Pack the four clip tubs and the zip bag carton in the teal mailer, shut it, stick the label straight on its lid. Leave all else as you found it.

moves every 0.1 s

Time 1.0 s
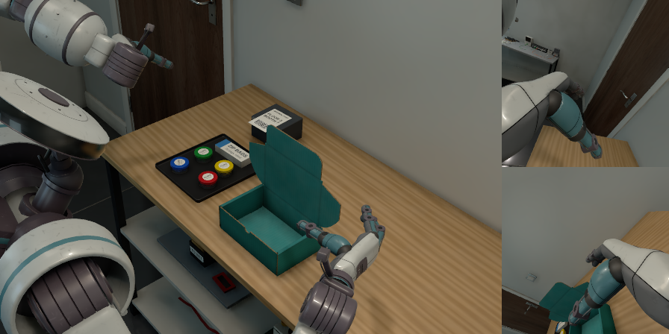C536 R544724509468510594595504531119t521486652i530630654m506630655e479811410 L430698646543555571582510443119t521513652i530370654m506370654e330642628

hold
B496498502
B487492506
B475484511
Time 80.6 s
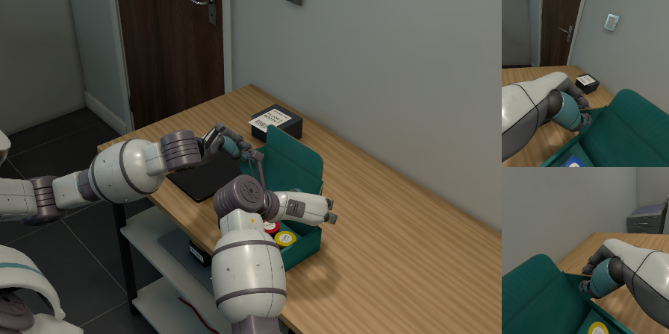C536 R537744545532564570591500459000t522547653i530566653m506567654e500758412 L500741590575564517523500403000t522452653i530433654m505432654e366764574

R488501509500507501500 L506500487500493501500
R489501509500504500500t500506498i500495499m500496499 L507500487500496500500
R490502508500502499500e498501511 L506502488e510500496
R488504505502500497500e497503502 L503504487503500497500e499504497
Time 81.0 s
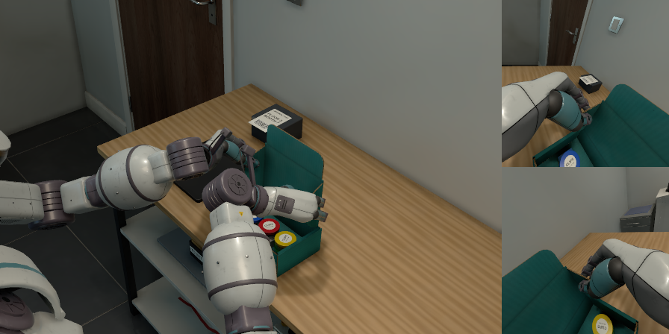C536 R534744547537563568588499453000t523547653i530568655m506564653e498759419 L501741586574563522529500404000t523452653i530430655m505434653e371765571

R486508501505500494500e494509492 L498508486506500494500i500507498m501500500e489509496
R484514495508500490500i499493497m500499500e490515480 L492513485508500490500e477516494
R483518492510499488500e488518473 L489517485510501488500e469519493
R483521491511498487500e487519470 L488521485511502487500e464520492
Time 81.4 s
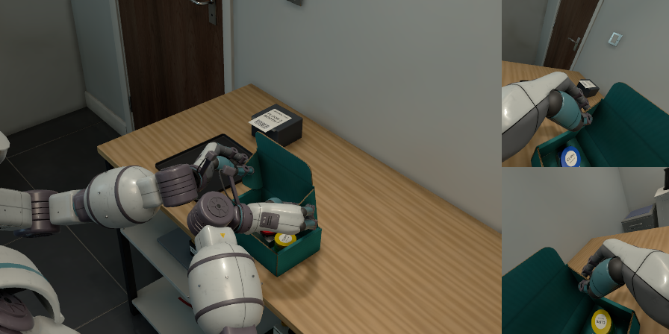C536 R529747545545550574587493452000t523547653i529570655m506565654e495764412 L498744581581550529531506405000t523452653i530429655m506434653e363771568

R485523491511498486500e486518470 L489523487511502487500e464518492
R487525492510499486500e485516473 L490525489511502487500e467516491
R489525492510499488500e486514476 L492525491511501488500t498494498e470514490
R492522495508498491500 L495521493508501490500e478510492
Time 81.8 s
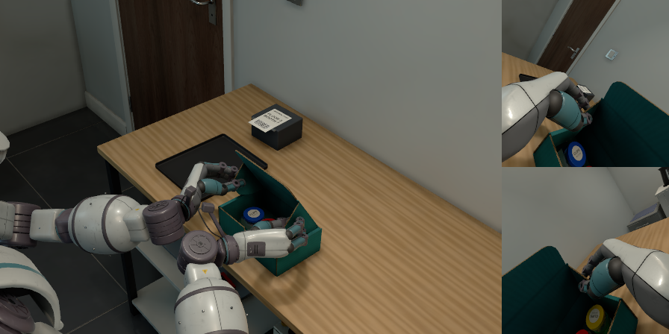C536 R523755540552527581585484450000t523547653i529570655m506565654e489771401 L492752577589526536533516407000t523452653i530429655m506434653e350777565

R495517497505498493500t497505498m500499499 L497516495506502493500t499496499i499507498e485507495
R497510500502499496500 L500509497t500499500i500502500e492503498
Lt501500500i500499500
Lt501500500m500499500
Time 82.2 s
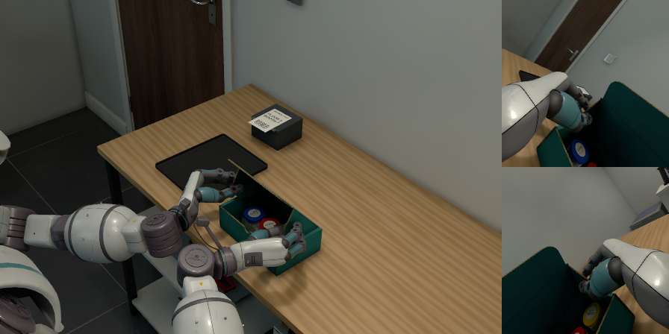C536 R523757539553521582584481450000t522547653i529570655m505565654e487773398 L491754576591521536533518407002t523453653i530427656m506433653e346779563

Lt500501500i500500499m500498500
Lt500502500i500500499m500498500
Lt500504500i500498500m500496500
Lt499506500i500496500m500493501
Li500497499m500493501
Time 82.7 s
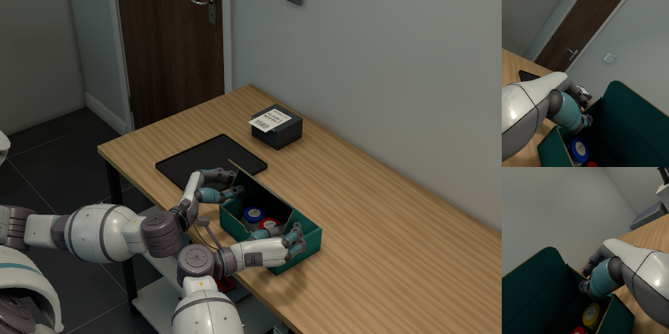C536 R523757539553521582584481450000t522547653i529569655m505565654e487773398 L491754576591521536533518407010t523456653i530423656m506428654e346779563

hold
Ri500491497m500499500 Lt499502500i499501499
hold
L499500500t499503500i499500499m499498500
L492499499499502501500t499506500i500497499m499494500
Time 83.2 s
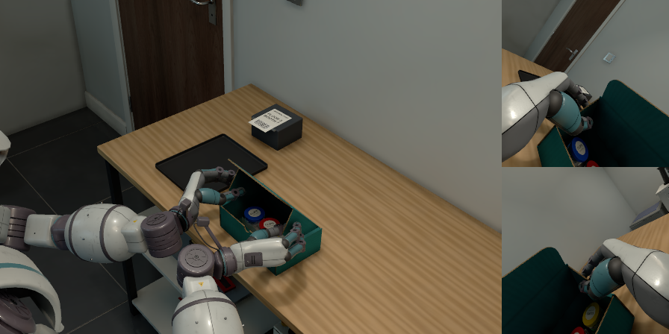C536 R522757539553521582584481450000t522547653i529569654m505565654e487773398 L491754576591521536532518407017t522460653i529421655m506424654e345779564

L484497500497504503500t499503500i500500499m500498500
L478494505494508505500t500504500i500497500m500496500e470485519
L477493510491511507500t500506500i500495501m500494500e463476527
L481493516490513509500t500509500i500491501m500490500e463469531
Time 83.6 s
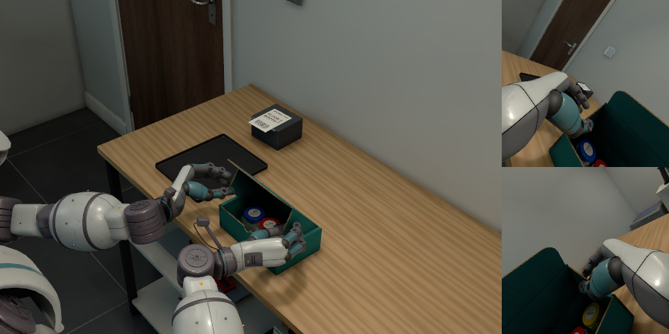C536 R522757539553521582585481450000t522546653i529568654m505565654e487773398 L483753577593529524522512403028t521466653i529418654m506418654e335774570

L487495519490514510500t500511500i500490501m500489500e467465531
L490495521490515509500t500511500i500489500m500489500e469461531
L491495522489515509500t500510500i500491500m500491500e471459530
Rt497506498i500491497m501500500 L492495521489514509500e474458527
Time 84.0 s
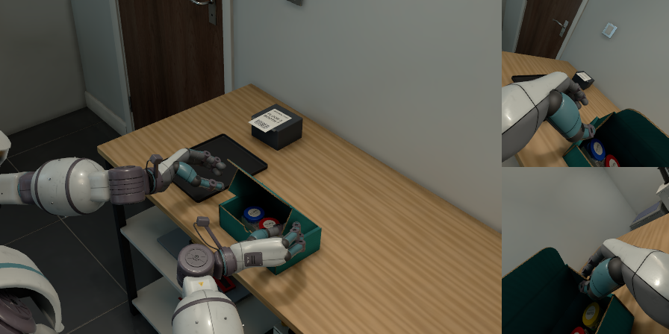C536 R522757539553521582585481450000t522546653i529568654m505565654e487773398 L479752583591541503503501400051t521477653i529406655m506406654e322759582

L494495521490514509500t500499500i500501500m500501500
L500497519490514510500t500501500i500499500m500499500
L506500518489514510500t500504500i500496500m500496500
L511500516489514509500t500509500i500491500m500492500
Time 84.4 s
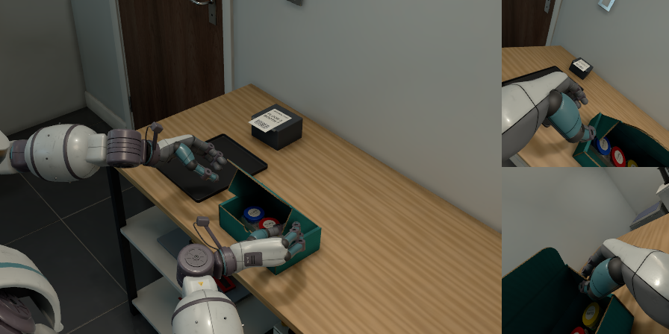C536 R522757539553521582585481450000t522546653i530568654m506565654e487773398 L478751589583551479484486402057t521481653i529403655m506403654e317744591

L514501516490514509500t500511500i500490500m500490500
Ri500492497m500498499 L515501516490514509500
L515502516490514509500
L515503515489514510500
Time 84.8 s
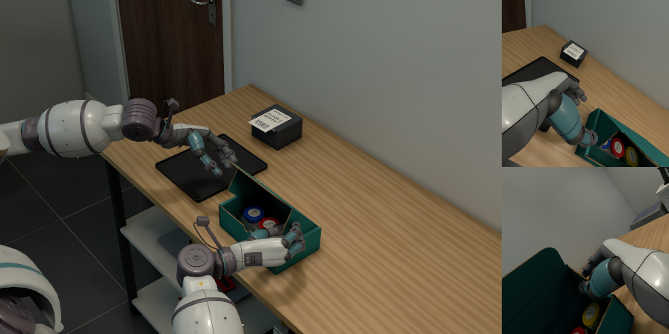C536 R522757539553521582585481450000t522546653i530568654m506564654e487773398 L483751595568556453466467412079t521492653i529393655m506392654e323735596

L516503515490514510500
L516502514490514509500
L516503513490514509500
L519503510490514509500
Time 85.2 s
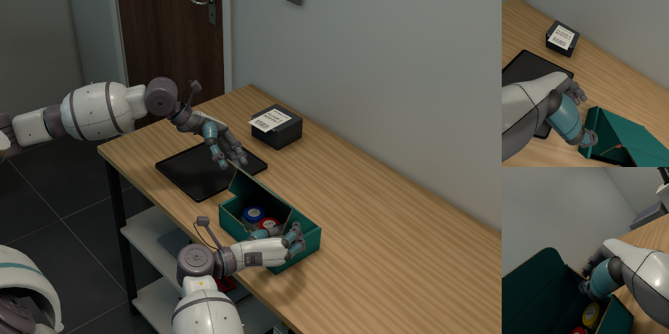C536 R522757539553521582584481450000t522546653i530568654m506564654e487773398 L489752600548555432455449426079t521492653i529392655m506392654e337732598

L524505506490514509500e552493499
L530507499490514509500e560491496
L535509494490514508500
L537509489491513508500
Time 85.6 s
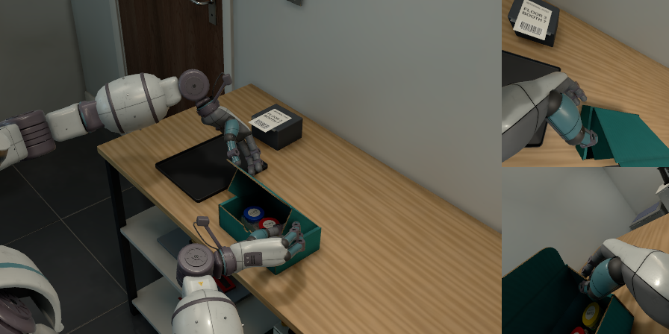C536 R522757539553521582584481450000t522546653i530568654m506564654e487773398 L500754599526548416448434446080t521492653i529392655m506392654e362729596

L537510486492512508500
L533508480495508506500
L529508475497504504500
L520506477499502502500
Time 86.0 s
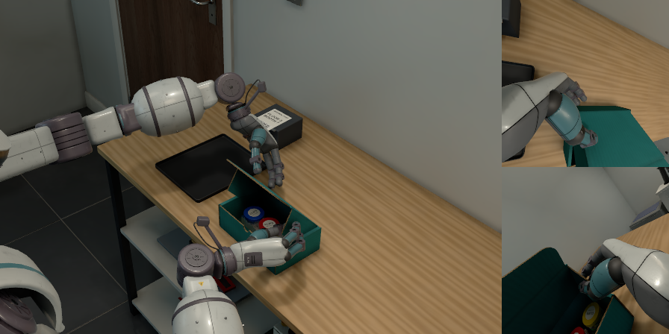C536 R522757539553521582585482450000t522546653i530568654m506564654e487773399 L513758591510542410448425459080t521492653i529392655m506392654e385727589

L513504483
L506502492
hold
hold
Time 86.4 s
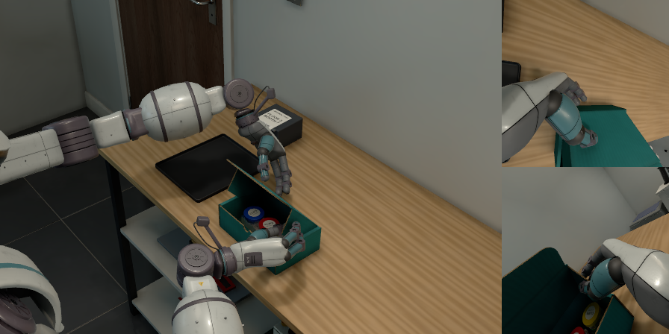C536 R522757539553521582585482450000t522546653i530568654m506564654e487773398 L516758586509542410449424460080t521492653i529392655m506392654e388727587

hold
hold
Rt498511496i499488495m500498499 L499500497498500502500
Rt498514495i499486494m500497498 L498500495497500504500
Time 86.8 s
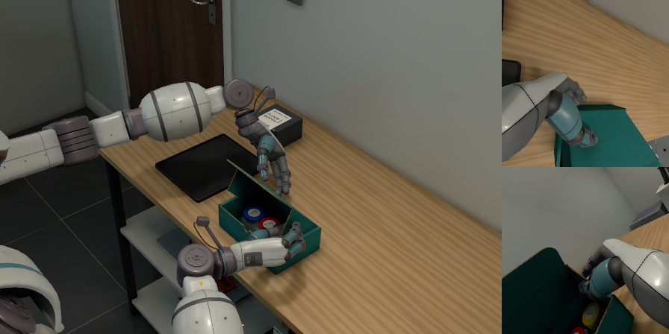C536 R522757539553521582585481450000t522546653i530567654m506564653e487773398 L516758585509540409450423461080t521492653i529392655m506392654e388727587

Rt498515495 L497500494
Rt498511497i499490496m500498499 L497500496501500499500
Rt499504499i500497499m500499500 L497501498
Rt500499500i500501500m500501501
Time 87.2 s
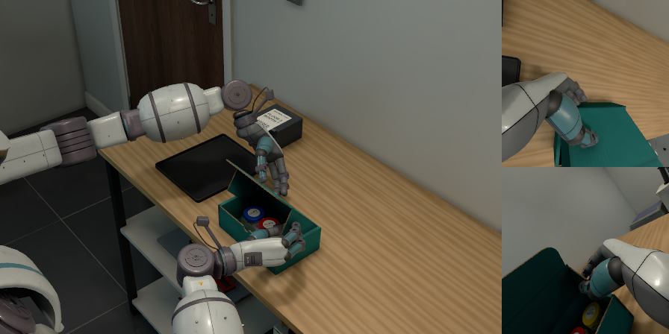C536 R522757539553521582585481450000t522546653i530568654m506564653e487773398 L515758584509541409450423460080t522493653i529392655m506392654e386728587

Rm500501500 L500501499
Rt500499500i500501500m500502500
Rt500499500
Rt500497500i500503500m500504500 Lt499499500
Rt499494500i500506500m500508501
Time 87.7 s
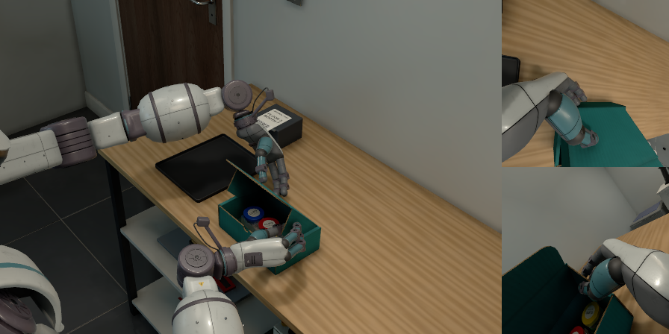C536 R522758539553522582585481450005t522543653i530570654m506566653e487773398 L515758584509541409450423461080t522493653i529392655m506392654e386728587

Rt499495500i500507500m500509501
Rt499498500i500504500m500507501
hold
Rt500501500
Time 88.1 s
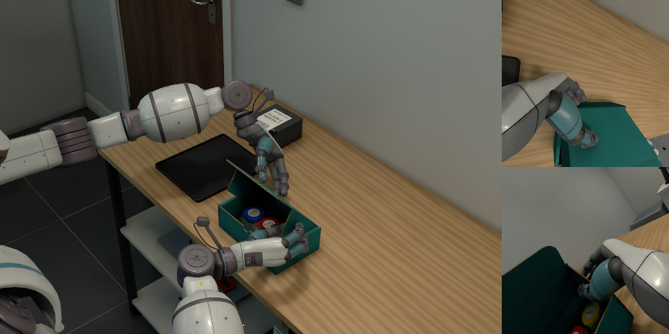C536 R522758540553522582585481451016t521539653i530576654m506576655e487773398 L515758584509540409450423461080t522493653i529392655m506392654e386728587

R500499499
R495497493498499498500
R489494486495498496500t500499500i500501500m500502500
R483488480490497494500e508489480
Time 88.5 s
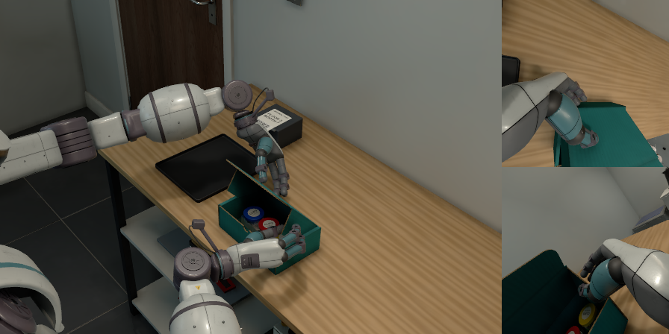C536 R519756536552524582585476453017t521539653i530577654m506577655e488772395 L515759584509540409450423461080t522493653i529392655m506392654e386728587

R480483479487497491500e512484480
R479479484485496489500e513483485 Lt499498500
R480478491484496489500e513483491 Le499497502
R481477494484496489500e514482495
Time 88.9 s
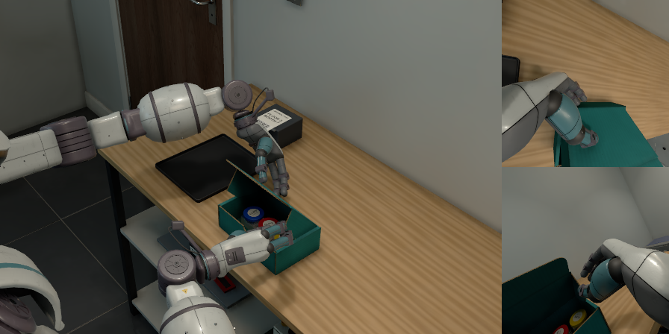C536 R511748529552533578582454465018t521539653i530577654m506578655e493765389 L515758584509541409450423461079t522492653i529392655m506392654e386728587

R481476495484495489500e515481497 Lt498498500
R481476497484495489500e515482500 Lt498499500
R482476501484495489500e514483505
R484475509484496489500e514483514
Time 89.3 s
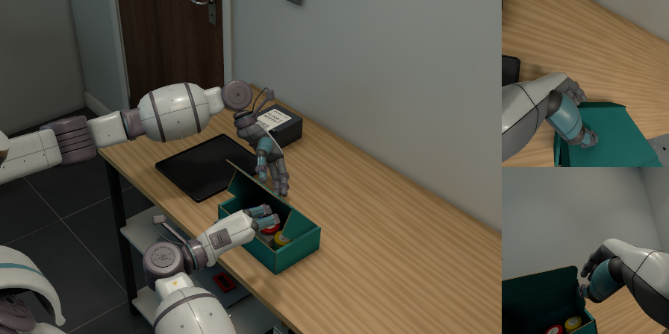C536 R504739528553541574575437481018t521539653i530577654m506578655e499758389 L515758584509540409450423461079t522492653i529392655m506392654e386728588

R485475516484496489500e515483521
R486474520484495489500e515482526
R486475521484495490500e514482528
R486474521484495490500e514480530
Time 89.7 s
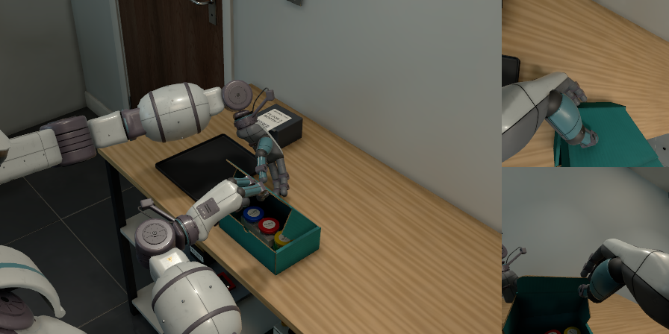C536 R498728536557550566563423504018t521539653i530577654m506578655e505751400 L515758584509540409450423461079t521492653i529392655m506392654e386728588

R485475522484495489500e513478531
R485479525485495489500e511479533
R485482528486496490500e508480536
R484491533487496492500e504485540
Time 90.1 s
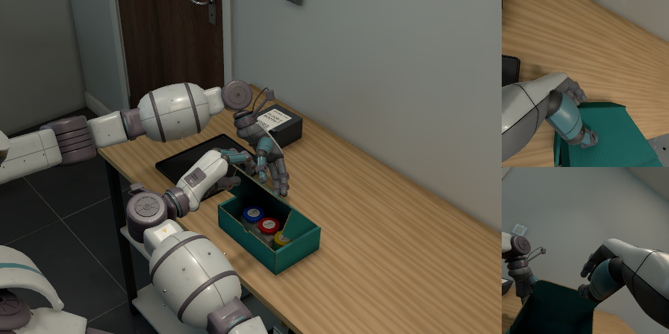C536 R491719547561554558550417525018t521539653i530577654m506578655e509742414 L515758584509541409450423461079t521492653i529392655m506392654e386727588

R484498537489497493500e500489541
R486503532491497495500e498494534
R490502522494498496500e498495523
R495501510
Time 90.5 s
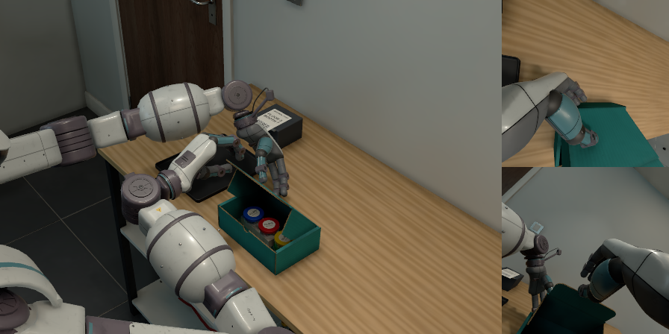C536 R486720559564556553542417536018t521539653i530577654m506578655e509739428 L515759584509540409450423461079t522492653i529392655m506392654e386728588

Lt498499500
hold
hold
R503508503503500497500
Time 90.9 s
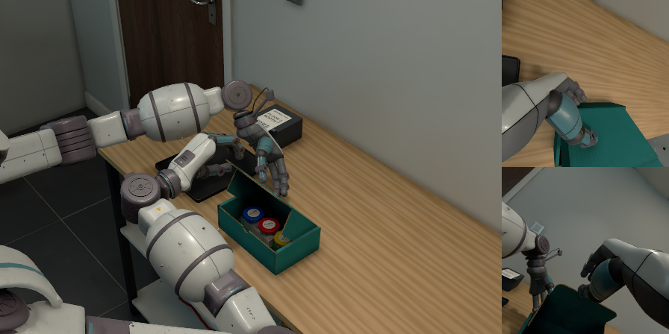C536 R486720559564555554542417536018t521539653i530577654m506578655e509739429 L515758584509541409450423461079t521492653i529392655m506392654e386727588

R505517506506500494500t500502500i500499500m500498500
R507525508508500491500t500505500i500496500m500495500e494514492 Lt499500500
R509526509509500489500e495512493
R510525509509500489500t500501500i500499500m500499500e495512494
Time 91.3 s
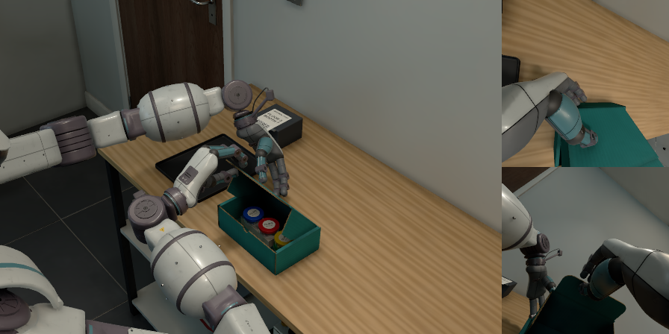C536 R490729562570540559531408526010t521543653i530574654m506573655e507744426 L515759584509541409450423461079t521492653i529392655m506392654e386727588

R510523508508500490500t500504499i500498499m500498499e494512495
R507519506509500489500t500501500i500499500m500499500e494511497
R504518504510500488500t500502500i500499500m500499500e494511498
R502516501512500486500t501507498i500496499m500497499e494511500
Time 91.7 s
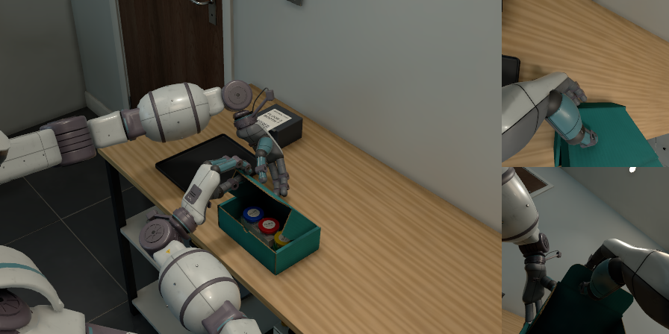C536 R492736565575520563515402513008t522545653i530574654m506573655e505749425 L515759584509541409450423461079t521492653i529392655m506392654e386728588

R501514500513500485500t501513496i500491497m500496498e494509502
R500514500513500484500t500498500i500498500m499500500e493509505
R500512500513500484500i500502501m500501501e493507508 Lt501500500
R500511500513500484500t500500501i499500500m500500501e494506511 Lt501500500
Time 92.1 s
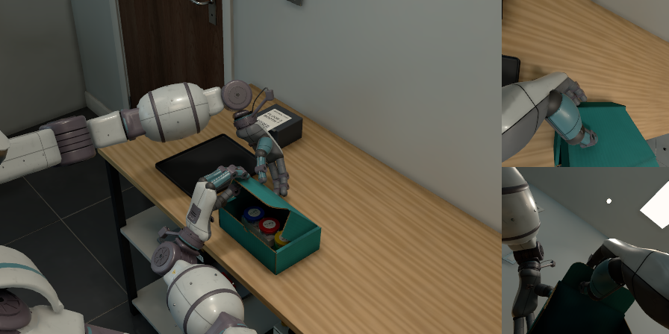C536 R492739564576491564493400494009t522545652i530576655m506572654e502752427 L515758584509541409450423461079t521492653i529392655m506392654e386727588

R501510501512500485500t501506499i500495498m500498499e494505513
R502508501509500489500t501508498i500491498e495503511
Rt501505498i500493498
R502499501497501503500t501504499i500495499
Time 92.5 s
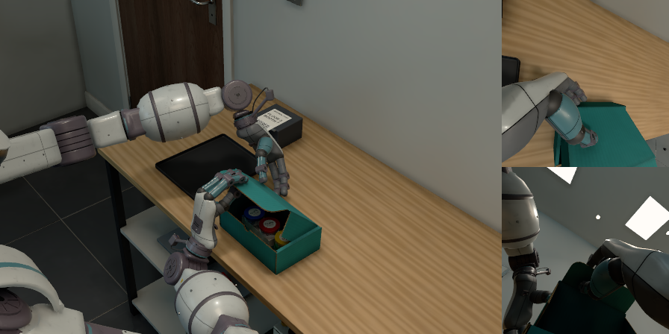C536 R491741564574475563481403484006t521546652i530575654m506570654e500754430 L515758584509541409450423461080t521492653i529392655m506391654e386727588

R502496501492501510500t501503499
R501493500489501514500t501504499
R501493500487500515500e506495489
R500493499487500515500e507493491 Lm499502500
